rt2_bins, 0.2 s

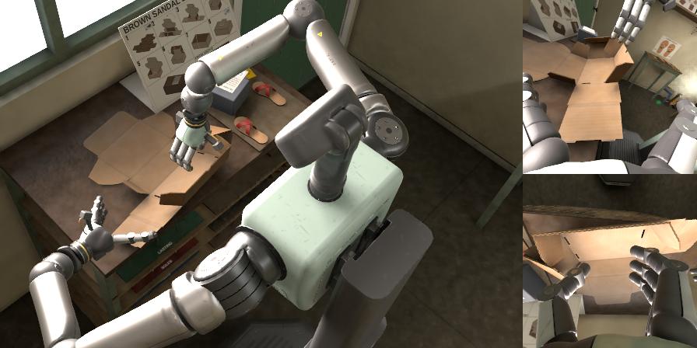R 507 -83 1019, 5 2 -100, -12 99 2, 59, tips 0 -39 145, 23 38 146, 0 38 146, -23 37 147. L 499 154 969, 4 -99 -17, -95 -9 31, 126, tips 0 102 125, 23 -103 128, 0 -103 128, -23 -100 130. Base. Camera -224 608 2348, 34 -47 -81, -74 -67 8

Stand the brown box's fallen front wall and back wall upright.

0 127 128 129 128 128 128 134 128 128 128 128 128 128 128 128 128 128 128 128 127 128 129 128 128 128 0 128 128 128 128 128 128 128 128 128 128 128 128 136 128 128
